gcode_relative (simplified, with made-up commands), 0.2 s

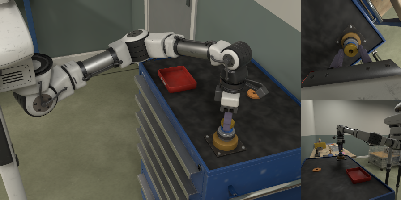R 741 -288 91, 1 0 -100, -65 -76 -1, 46. Base. Camera 137 -1027 831, 35 74 -58, 90 -43 0

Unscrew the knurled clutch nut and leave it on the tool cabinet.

G91 G1 X-0.1 Y-0.3 Z0.3 A0.0 B0.0 C-3.4 S27.1
